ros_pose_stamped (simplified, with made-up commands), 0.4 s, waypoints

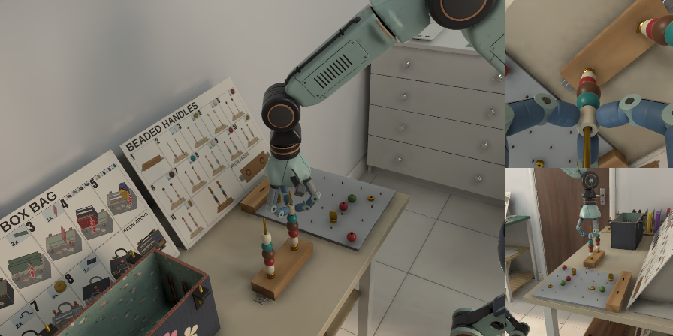R 506 146 944, -2 0 -100, 100 7 -2, 16, tips 0 -17 132, 13 8 132, -14 7 132. Base. Camera 231 906 1610, 35 -75 -56, -93 -36 -10
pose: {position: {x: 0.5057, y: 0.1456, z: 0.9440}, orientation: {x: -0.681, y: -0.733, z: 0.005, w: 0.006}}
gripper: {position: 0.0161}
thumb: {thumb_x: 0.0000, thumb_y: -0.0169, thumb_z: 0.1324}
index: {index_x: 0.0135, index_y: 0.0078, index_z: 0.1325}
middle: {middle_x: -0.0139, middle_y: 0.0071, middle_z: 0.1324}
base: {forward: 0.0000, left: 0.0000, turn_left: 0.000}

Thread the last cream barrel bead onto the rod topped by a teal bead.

pose: {position: {x: 0.5057, y: 0.1455, z: 0.9395}, orientation: {x: -0.684, y: -0.729, z: 0.005, w: 0.002}}
gripper: {position: 0.0008}
thumb: {thumb_x: 0.0000, thumb_y: -0.0155, thumb_z: 0.1315}
index: {index_x: 0.0110, index_y: 0.0066, index_z: 0.1312}
middle: {middle_x: -0.0117, middle_y: 0.0058, middle_z: 0.1311}
base: {forward: -0.0002, left: 0.0000, turn_left: 0.000}
